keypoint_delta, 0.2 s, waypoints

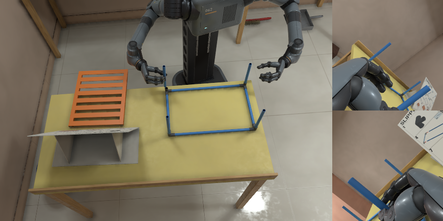R -86 1132 858, 97 3 -25, -25 -4 -97, 8, tips 17 34 124, 25 58 125, 6 58 124, -14 43 56. L 411 1149 879, -100 -1 -6, -6 1 100, 39, tips 17 -19 123, 26 -75 125, 6 -75 125, -13 -40 66. Base. Camera 2051, -5 86 50, 100 6 0

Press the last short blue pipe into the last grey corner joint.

R507498496498510494501512508t503520493i499489496m500491496r500500500 L500500500500500504500500495t500500500i500500500m500500500r500500500 B500500500
